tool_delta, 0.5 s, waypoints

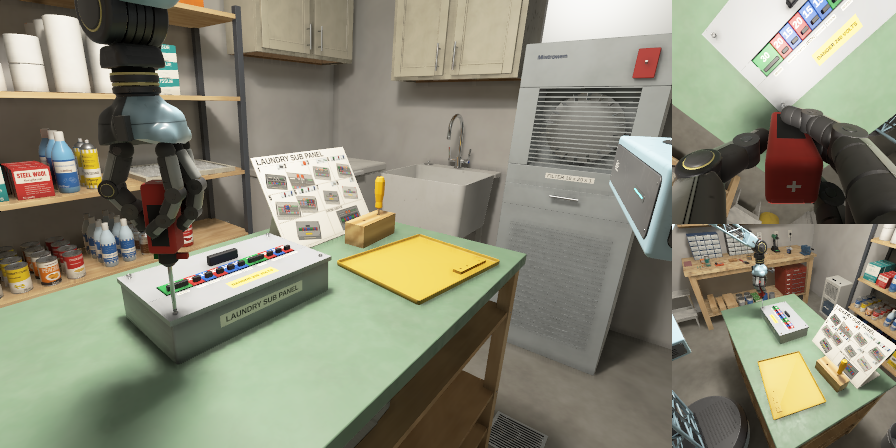R -264 172 552, 4 100 1, 100 -4 3, 35, tips 0 -26 174, 30 5 178, 0 32 177, -30 0 177. Camera 424, 0 31 95, 100 -1 0

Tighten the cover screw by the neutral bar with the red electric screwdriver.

R500501486499500496485t500526490i500495498m500466486r500498499
